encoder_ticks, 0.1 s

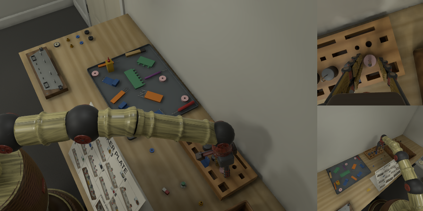R joints 10 66 6 37 3 60 -13, 913 -140 66, 19 0 -98, 4 -100 0, 42. Torso joints 185. Base. Camera 566 -592 1196, 12 57 -81, 98 -22 -1
2159,2793,2119,2470,2077,2729,1899,42,185,0,0,2048

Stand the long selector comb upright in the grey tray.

2159,2791,2118,2470,2077,2732,1900,42,185,0,0,2048
